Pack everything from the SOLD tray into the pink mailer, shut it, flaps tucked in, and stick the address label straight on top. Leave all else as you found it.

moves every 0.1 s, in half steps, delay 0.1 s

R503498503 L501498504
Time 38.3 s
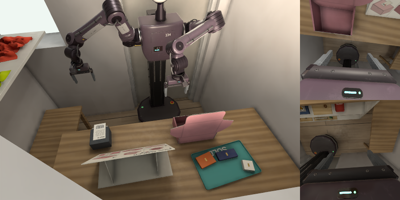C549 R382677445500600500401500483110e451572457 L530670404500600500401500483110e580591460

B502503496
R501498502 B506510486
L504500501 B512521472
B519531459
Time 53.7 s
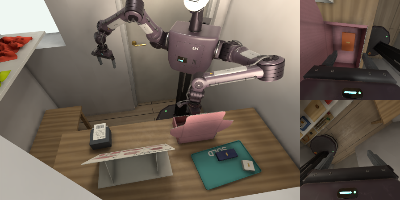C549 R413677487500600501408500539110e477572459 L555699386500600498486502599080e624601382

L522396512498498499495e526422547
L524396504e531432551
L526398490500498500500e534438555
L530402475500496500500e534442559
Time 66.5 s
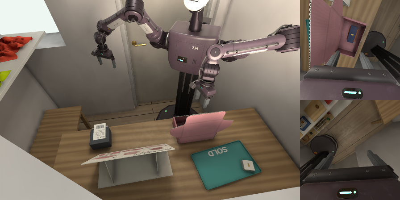C549 R413677487500600500408500539110e477572459 L565669386498600491465507593065e638585397

L536428436499482504500e527486528
L539444424499482504500
L542464415501482504500
L547482410501482504503
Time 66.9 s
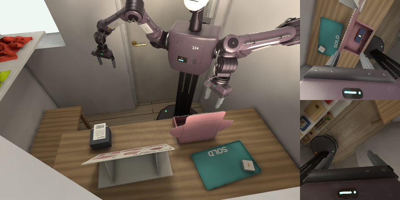C549 R413677487500600501408500539110e477572459 L574653368495599491451505587065e646582404

L549502409499482504500
L552520414501480502500e502514487
L556536420501478502500e502518485
L558548427501478504500e507528481
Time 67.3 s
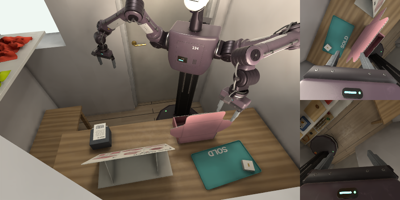C549 R413677487500600501408500539110e477572459 L585657349494599492438503579068e647586401

L559560437501478504500e511534480
L559568446503478503500e509534479
L560574454502476501500
L557576459502476501500
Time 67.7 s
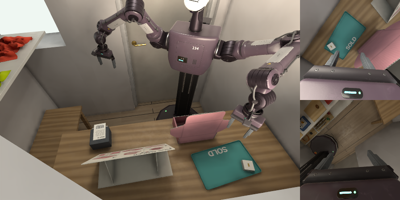C549 R413677486500600501408500539110e477572459 L598672336493600493425499567068e650594397

L557580465502474501500e512552476
L558582469504474499500e512560476
L558582471504474499500e508558477
L557582473504472499500e504556478
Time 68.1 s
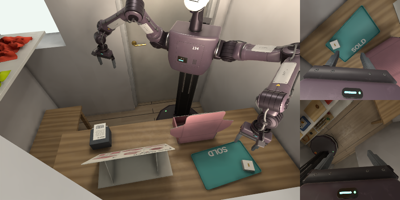C549 R413677487500600501408500539110e477572459 L610690328494600496414497550068e653606393

L556582478504470499500e498550480
L557584480505470496500e495552481
L555584482505468495500
L554582485502468493500e486546481
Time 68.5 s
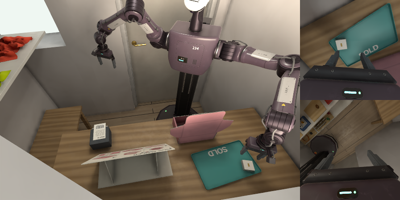C549 R413677487500600501408500539110e477572459 L623709323497600499404497528068e653617389

L542566488503476495500e485540484
L529546494501482496500
L516520498
L504504501
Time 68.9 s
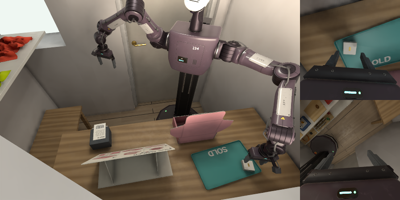C549 R413677486500600501408500539110e477572459 L630720320500600500401500515068e651623387

L499498502500500500500
hold
hold
hold
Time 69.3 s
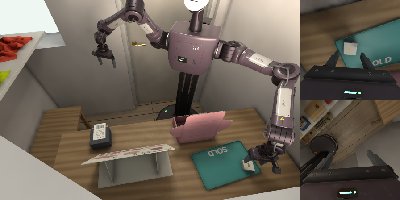C549 R413677486500600501408500539110e477572459 L630720320501600501401500515068e651623386

hold
hold
L499496504
hold
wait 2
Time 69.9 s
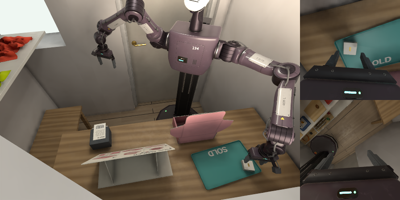C549 R413677487500600501408500539110e477572459 L630720321500600500401500515068e651623387

L499524502e496520495
L499548504498500501500e494532493
L502556506
L501550504
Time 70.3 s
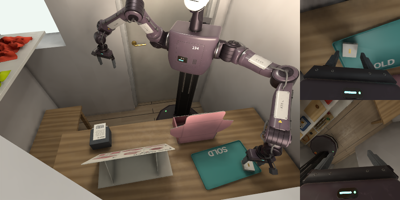C549 R413676486500600501408500539110e477572459 L629729321500600500401500515068e650628386

L499544502
L499536502
L499520502
hold
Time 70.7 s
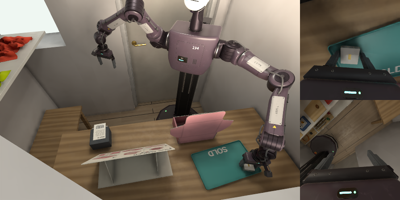C549 R413677486500600501408500539110e477572459 L629737321500600500401500515068e648631385

hold
L501496502500498500460
L501498502500498500460
L501498502500500500460
L501498504
